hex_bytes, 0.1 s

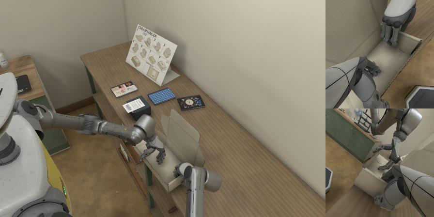R 82 1027 558, -8 99 12, -57 -15 81, 21, tips 17 38 132, 25 74 135, 6 75 134, -11 74 132. L -67 1016 657, -40 88 -24, -85 -46 -27, 82, tips 11 -3 134, 25 -101 136, 7 -99 135, -11 -103 131. Base. Camera 1056, 0 70 71, 100 1 0

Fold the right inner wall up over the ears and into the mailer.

7FE7FD806800800800F7180380F7FD7F67F27F48007E980080080080081184A7708008008003D380D7DA80080086680A80088280080C842800800800800
